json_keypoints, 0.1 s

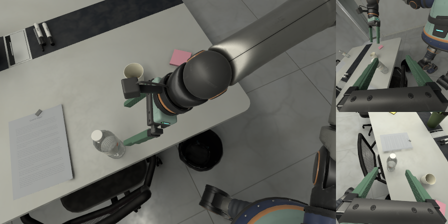R 464 -206 1046, 60 26 -76, 41 -91 1, 80. L 440 79 1085, -25 -88 -41, -85 40 -35, 80. Camera 314 -103 1470, 17 -34 -93, -94 -35 -4
{"right": {"points": [391.9, -237.4, 1136.4, 443.1, -160.3, 1045.1, 484.3, -251.4, 1046.1]}, "left": {"points": [469.7, 184.7, 1134.0, 397.8, 99.1, 1067.8, 482.6, 59.2, 1102.6]}}

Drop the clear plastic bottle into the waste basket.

{"right": {"points": [428.6, -214.9, 1107.8, 483.6, -139.5, 1017.2, 520.8, -232.3, 1017.8]}, "left": {"points": [469.7, 185.0, 1133.8, 397.7, 99.3, 1067.7, 482.6, 59.4, 1102.5]}}
